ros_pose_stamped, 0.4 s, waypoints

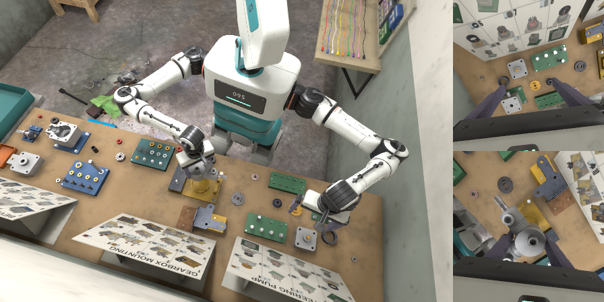R 394 -53 152, 0 -1 -100, 82 -57 0, 79. L 401 400 213, 0 0 -100, -1 -100 0, 128. Base. Camera 722 212 1090, -43 -19 -88, -44 90 2
right_pose: {position: {x: 0.3945, y: -0.0527, z: 0.1517}, orientation: {x: 0.887, y: 0.462, z: -0.001, w: 0.003}}
right_gripper: {position: 0.0787}
left_pose: {position: {x: 0.4009, y: 0.4001, z: 0.2127}, orientation: {x: 1.000, y: -0.003, z: 0.000, w: 0.002}}
left_gripper: {position: 0.1280}
base: {forward: 0.0000, left: 0.0000, turn_left: 0.000}

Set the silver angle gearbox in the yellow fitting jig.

right_pose: {position: {x: 0.3938, y: -0.0523, z: 0.0904}, orientation: {x: 0.887, y: 0.462, z: -0.002, w: -0.002}}
right_gripper: {position: 0.0688}
left_pose: {position: {x: 0.3997, y: 0.4006, z: 0.2125}, orientation: {x: 1.000, y: -0.003, z: 0.000, w: 0.001}}
